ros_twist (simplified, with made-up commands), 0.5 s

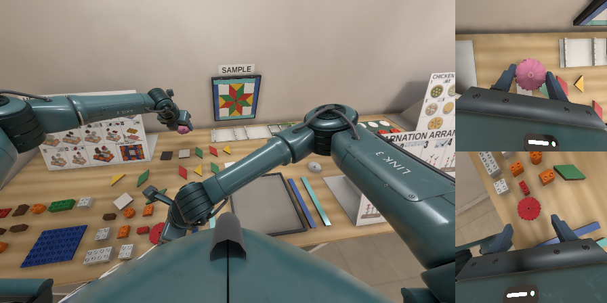R 260 166 73, 7 49 -87, 99 -13 0, 79. L 659 198 120, 50 -7 -86, -14 -99 0, 60. Base. Head 0 46. Camera 110 0 534, 70 0 -72, 0 -100 0

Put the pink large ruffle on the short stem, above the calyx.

right_twist: {linear: {x: -0.003, y: 0.033, z: -0.014}, angular: {x: 0.00, y: 0.00, z: 0.00}}
right_gripper: {position: 0.079}
left_twist: {linear: {x: -0.079, y: -0.127, z: 0.185}, angular: {x: 0.00, y: 0.00, z: -0.22}}
left_gripper: {position: 0.051}
cmd_vel: {linear: {x: 0.000, y: 0.000}, angular: {z: 0.000}}
head: {pan: 0.00, tilt: 0.00}
